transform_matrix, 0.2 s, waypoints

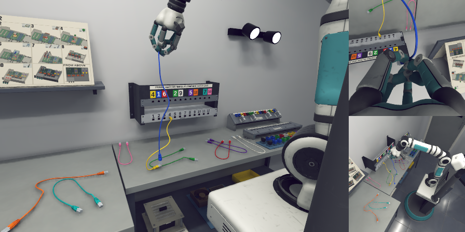R 547 191 1353, 42 18 -89, 74 50 46, 4, tips 0 -6 140, -14 4 115, 5 6 138, -6 13 140, 20 7 90. Base. Camera -142 447 1308, 87 -40 -27, -41 -91 2
matrix: -0.524 0.739 0.425 0.547 0.849 0.496 0.184 0.191 -0.075 0.457 -0.886 1.353; gripper: 0.004; thumb: 0.000 -0.006 0.140; index: -0.014 0.004 0.115; middle: 0.005 0.006 0.138; ring: -0.006 0.013 0.140; little: 0.020 0.007 0.090
base: 0.000 0.000 0.000

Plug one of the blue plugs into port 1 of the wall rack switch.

matrix: -0.507 0.736 0.449 0.538 0.860 0.462 0.215 0.214 -0.049 0.495 -0.867 1.375; gripper: 0.000; thumb: 0.000 0.008 0.128; index: -0.019 0.006 0.107; middle: -0.002 -0.004 0.127; ring: -0.002 0.000 0.132; little: 0.020 0.007 0.093
